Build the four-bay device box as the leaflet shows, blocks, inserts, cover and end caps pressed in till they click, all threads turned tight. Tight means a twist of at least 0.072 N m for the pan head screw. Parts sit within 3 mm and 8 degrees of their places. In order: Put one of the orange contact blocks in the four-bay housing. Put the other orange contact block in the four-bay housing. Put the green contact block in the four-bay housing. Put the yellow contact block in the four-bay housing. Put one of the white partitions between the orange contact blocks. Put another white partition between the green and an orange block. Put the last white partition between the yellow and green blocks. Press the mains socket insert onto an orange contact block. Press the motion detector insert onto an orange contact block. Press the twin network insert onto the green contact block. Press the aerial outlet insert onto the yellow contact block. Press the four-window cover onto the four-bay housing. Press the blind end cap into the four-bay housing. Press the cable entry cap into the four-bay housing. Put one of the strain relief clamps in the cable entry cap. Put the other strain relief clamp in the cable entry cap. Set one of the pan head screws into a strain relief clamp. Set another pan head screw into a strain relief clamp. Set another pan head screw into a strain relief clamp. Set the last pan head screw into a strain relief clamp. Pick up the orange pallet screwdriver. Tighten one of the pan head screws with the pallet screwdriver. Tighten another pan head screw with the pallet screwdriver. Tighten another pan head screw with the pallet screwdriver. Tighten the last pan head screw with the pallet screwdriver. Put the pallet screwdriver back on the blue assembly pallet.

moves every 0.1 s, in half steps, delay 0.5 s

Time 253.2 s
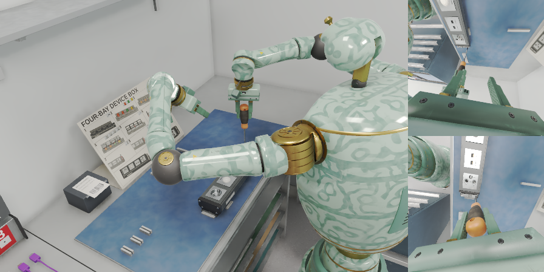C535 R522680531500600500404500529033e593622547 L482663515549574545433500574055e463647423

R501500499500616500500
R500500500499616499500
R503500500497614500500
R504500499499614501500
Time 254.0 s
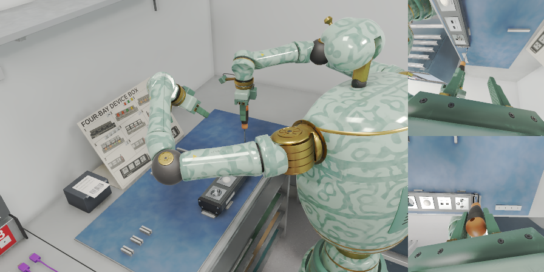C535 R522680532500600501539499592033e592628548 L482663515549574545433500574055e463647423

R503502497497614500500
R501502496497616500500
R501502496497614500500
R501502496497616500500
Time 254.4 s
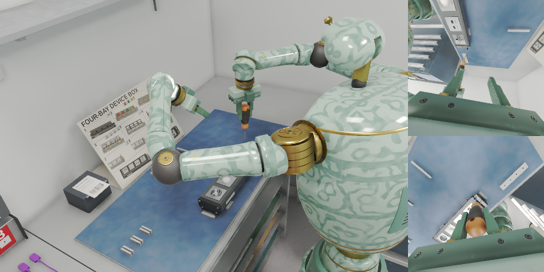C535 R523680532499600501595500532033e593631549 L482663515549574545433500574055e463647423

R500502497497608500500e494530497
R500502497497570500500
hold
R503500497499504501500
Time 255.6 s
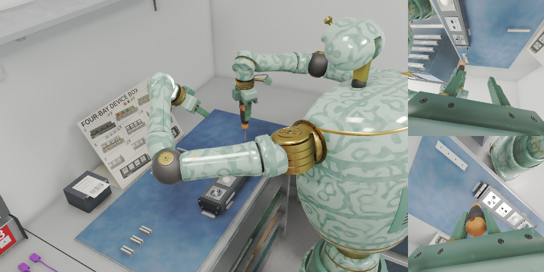C535 R523680532500600501533501406033e592640549 L482663515549574545433500574055e463647423

R501498501500384500500
R500498500500384500500
R499498501500386500500
R499498501500386500500e501490499
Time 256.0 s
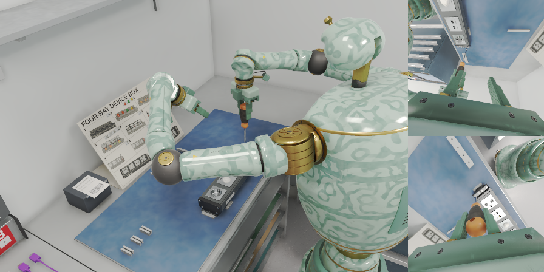C535 R523679531500600500554500416033e592637549 L482663515549574545433500574055e463647423

R499498501500384500500
R501498499500384500500
R501498499500384500500
R499498499500384500500
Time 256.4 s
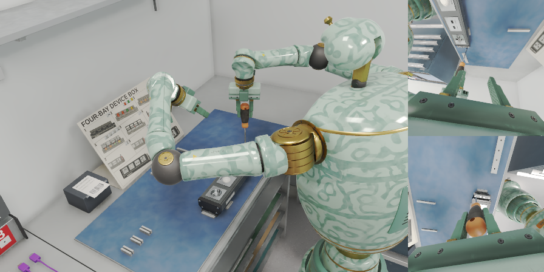C535 R523679532500600500600500493033e592632549 L482663515549574545433500574055e463647423

R499498499500384500500
R499498499500384500500
R501498499500384500500
R501498499500384500500
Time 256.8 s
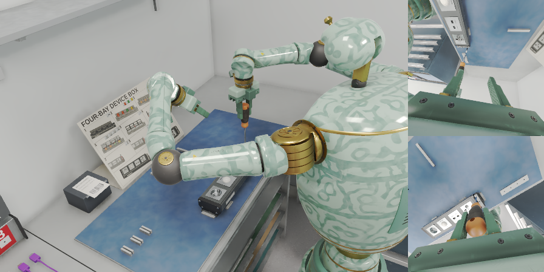C535 R522679532500600500572500569033e592629548 L482663515549574545433500574055e463647423

R501498499500386500500
R503498497500386500500e499494499
R500498497500384500500
R501498499500384500500
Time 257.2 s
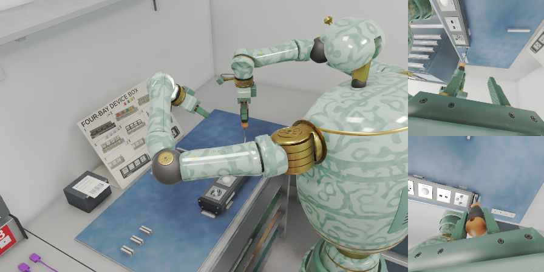C535 R522679532500600500507500600033e592625547 L482663515549574545433500574055e463647423

R500498497501384499500
R501498496501386499500
R504498499500386500500
R503498500500392500500
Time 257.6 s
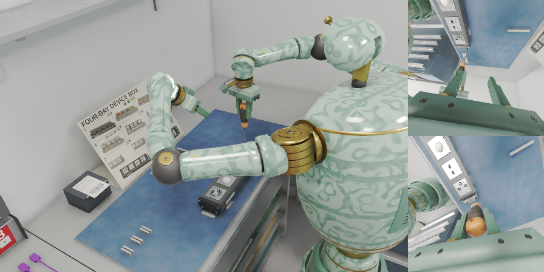C535 R522679532500600500424500565033e593623547 L482663515549574545433500574055e463647423

R503504500500432500500
R501512499500480500500
R501510499500542500500
R499504499500588500500e497516503
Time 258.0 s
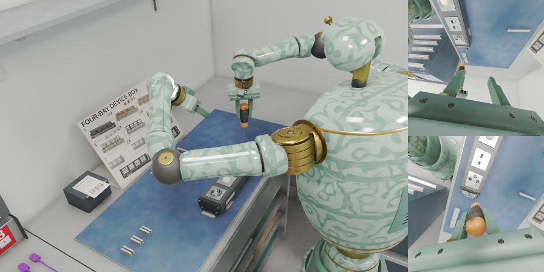C535 R522679531500600500401500487033e592620546 L482663515549574545433500574055e463647423

R500502500499612501500
R499500501499618501500
R501500501499616501500
R500500500500614500500
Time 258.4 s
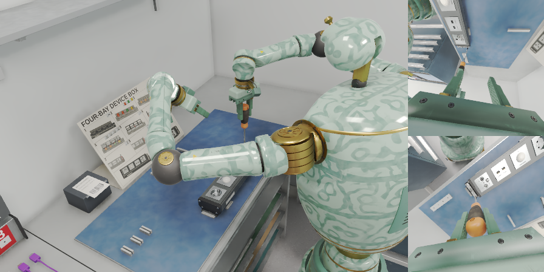C535 R523680531500600500419500441033e593620546 L482663515549574545433500574055e463647423

R500500500500614500500
R500500500500616500500
R500500500500614500500
R501500499500616500500e501518504
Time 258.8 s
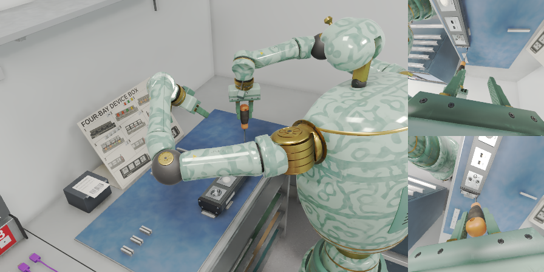C535 R522680531500600500400500509033e593622547 L482663515549574545433500574055e463647423

R501500499500616500500
R504500501499616501500
R504500499499614501500
R504500499499614501500
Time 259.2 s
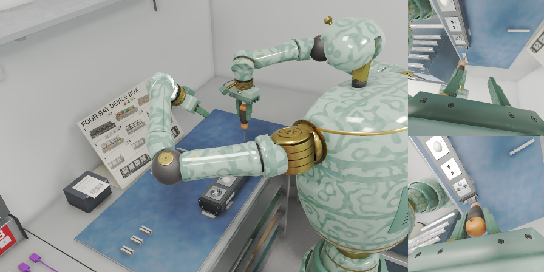C535 R522680532500600500440500580033e593624547 L482663515549574545433500574055e463647423

R501500499499616499500
R503500500497616500500
R504500496499616501500e499524504
R504500496499616501500
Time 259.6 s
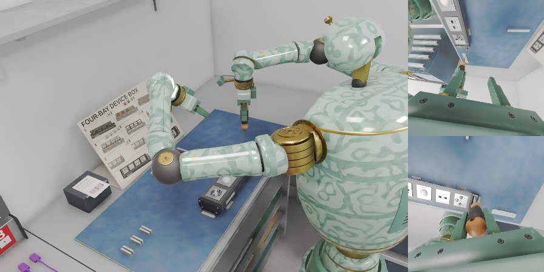C535 R522680532500600500519500598033e593627548 L482663515549574545433500574055e463647423

R503502497497614500500
R500502497497614500500
R500502497497616500500
R500502497497616500500
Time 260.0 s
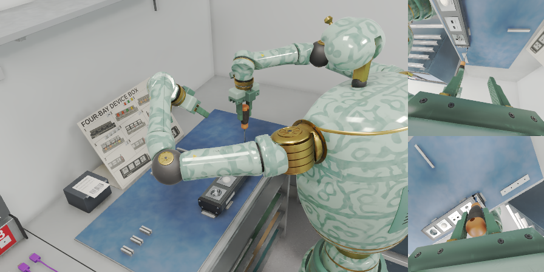C535 R522680532500600501586500552033e593630548 L482664515549574545433500574055e463647423

R501502496499614501500
R501502496499608501500e497530500
R501502496499568501500
R500500497497526500500
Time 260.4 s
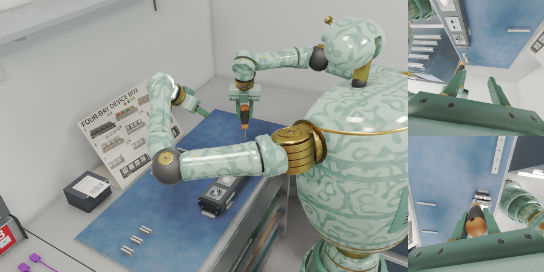C535 R523680532500600501596500471033e592634549 L482663515549574545433500574055e463647423

hold
hold
R501494499
R501488499497492500500
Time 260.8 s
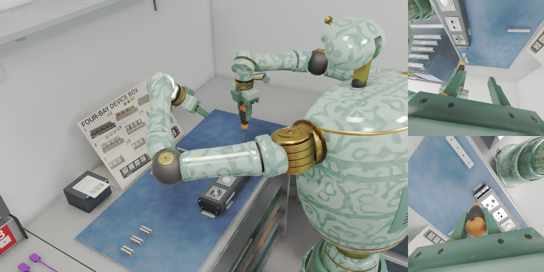C535 R523680532500600501544501410033e591638548 L482663515549574545433500574055e463647423

R501488499497454500500
R500494500500412500500
R500498503500388500500
R501498501500386500500
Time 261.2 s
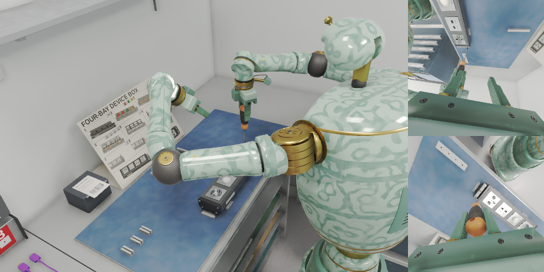C535 R523680532500600501533501406033e591639548 L482663515549574545433500574055e463647423

R500498500500384500500
R500498500500386500500
R500498500500386500500
R500498500500386500500e501488499
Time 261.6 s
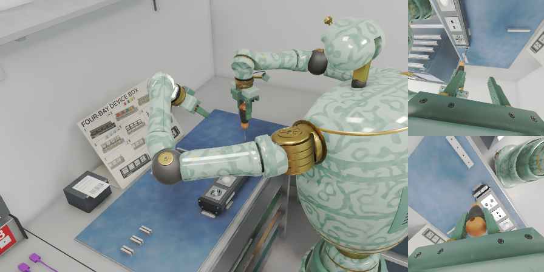C535 R523679531501600500562500421033e591636548 L482663515549574545433500574055e463647423

R500498500500386500500
R500498500500386500500
R500498500500384500500
R500498500500384500500
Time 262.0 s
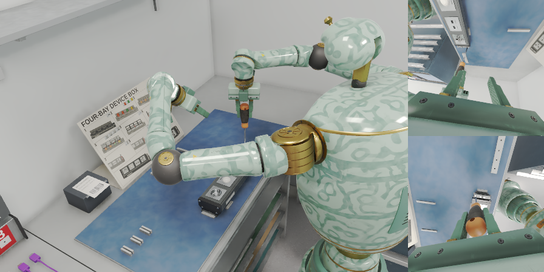C535 R523679532501600500599499483033e592632548 L482663515549574545433500574055e463647423

R500498497500386500500
R499498499500386500500
R501498499500384500500
R501498499500384500500
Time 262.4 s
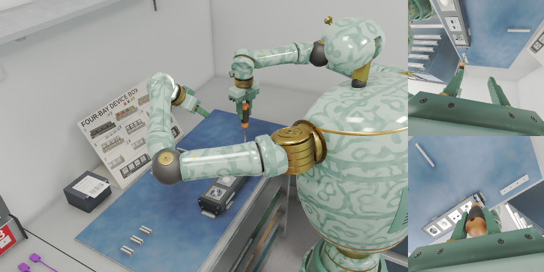C535 R522679532500600500573500569033e592628548 L482663515549574545433500574055e463647423

R501498499500384500500e501492499
R501498499500386500500
R501498499500386500500
R500498497501384499500
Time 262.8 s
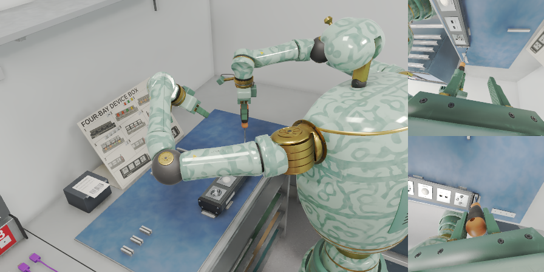C535 R522679532500600500497500600033e592625547 L482663515549574545433500574055e463647423

R501498496501384499500
R504498499500384500500
R504498501500386500500
R503498500500392500500
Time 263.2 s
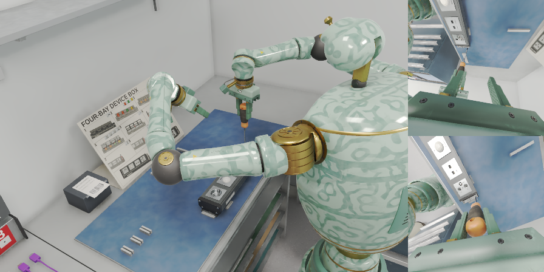C535 R522679531500600500424500565033e593623547 L482663515549574545433500574055e463647423

R500504497501430499500
R500512497501482499500e496514501
R501510499500542500500
R501504501499586501500
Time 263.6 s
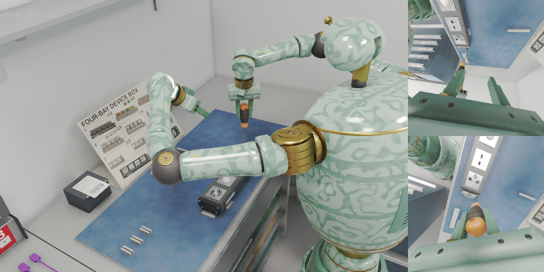C535 R522679531500600500401500486033e593620546 L482663515549574545433500574055e463647423

R499502501499606501500
R497500500500612500500
R499500499500612500500
R501500501499612501500
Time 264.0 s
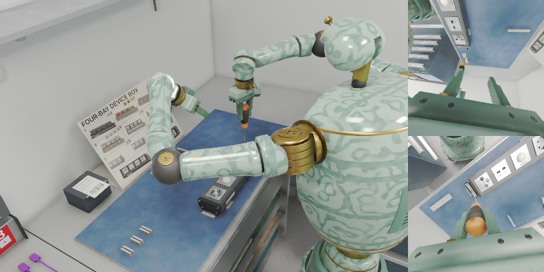C535 R522680531500600500419500441033e593620546 L482663515549574545433500574055e463647423

R501500501499610501500
R500500500500612500500
R501500499500612500500e499518504
R501500499500612500500
